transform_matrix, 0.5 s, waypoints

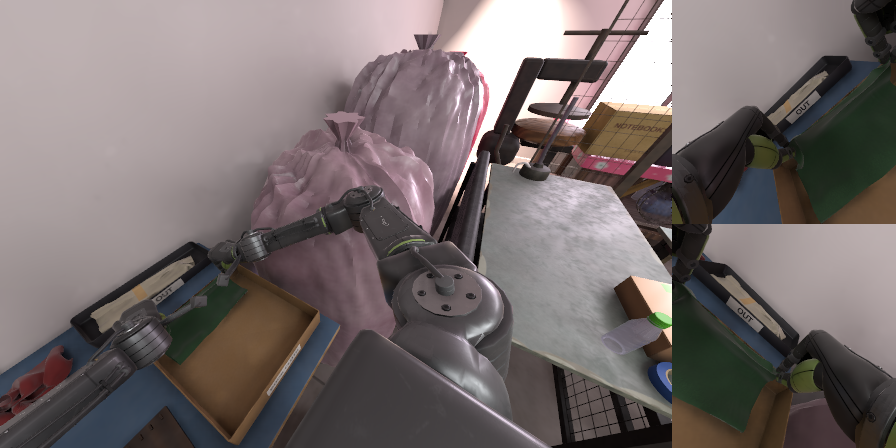R 618 -229 866, 29 3 -95, 92 25 29, 0, tips 12 41 125, 17 50 125, 6 45 63, -10 43 56, -22 42 51. L 595 -28 868, 29 3 -96, -95 8 -29, 0, tips 18 -39 125, 17 -51 126, 6 -45 63, -10 -43 56, -22 -42 51. Base. Head -54 40. Camera 75 -71 1433, 44 -62 -65, -81 -58 0
right matrix: -0.245 0.923 0.295 0.618 0.968 0.247 0.032 -0.229 -0.043 0.294 -0.955 0.866; gripper: 0.000; thumb: 0.012 0.041 0.125; index: 0.017 0.050 0.125; middle: 0.006 0.045 0.063; ring: -0.010 0.043 0.056; little: -0.022 0.042 0.051
left matrix: -0.069 -0.955 0.289 0.595 -0.996 0.080 0.028 -0.028 -0.050 -0.286 -0.957 0.868; gripper: 0.000; thumb: 0.018 -0.039 0.125; index: 0.017 -0.051 0.126; middle: 0.006 -0.045 0.063; ring: -0.010 -0.043 0.056; little: -0.022 -0.042 0.051
base: 0.000 0.000 0.000
head: -0.949 0.699

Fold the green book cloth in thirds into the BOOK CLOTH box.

right matrix: -0.249 0.922 0.296 0.639 0.968 0.250 0.034 -0.231 -0.042 0.295 -0.955 0.866; thumb: 0.017 0.063 0.116; index: 0.021 0.029 0.116; little: -0.021 0.042 0.051
left matrix: -0.025 -0.956 0.294 0.608 -0.998 0.040 0.043 -0.031 -0.053 -0.292 -0.955 0.868; thumb: 0.017 -0.063 0.115; index: 0.021 -0.030 0.116; ring: -0.010 -0.044 0.056
base: -0.010 0.029 -0.039
